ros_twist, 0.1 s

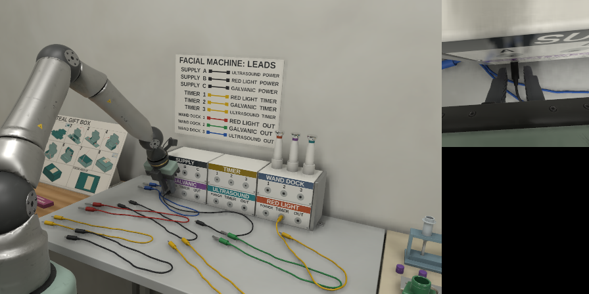R 668 132 40, 45 4 -89, 10 -99 0, 23. Base. Camera -277 -660 509, 82 51 -25, 53 -84 4

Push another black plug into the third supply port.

twist: {linear: {x: -0.048, y: -0.040, z: 0.079}, angular: {x: 0.04, y: 0.08, z: 0.44}}
gripper: {position: 0.023}
cmd_vel: {linear: {x: 0.000, y: 0.000}, angular: {z: 0.00}}
